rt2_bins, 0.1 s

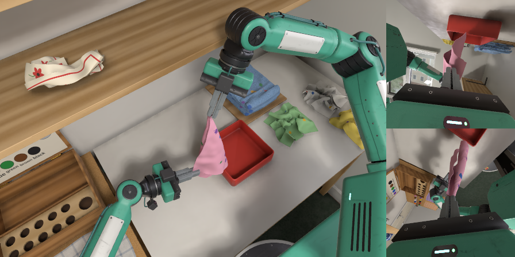R 481 42 417, -10 48 -87, -77 -59 -24, 2. L 470 119 188, -12 -97 -23, 99 -12 -1, 2. Base. Camera 134 279 938, 52 -26 -81, -53 -84 -7

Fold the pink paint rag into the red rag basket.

0 128 128 128 128 128 128 255 127 133 130 131 128 130 255 128 128 128
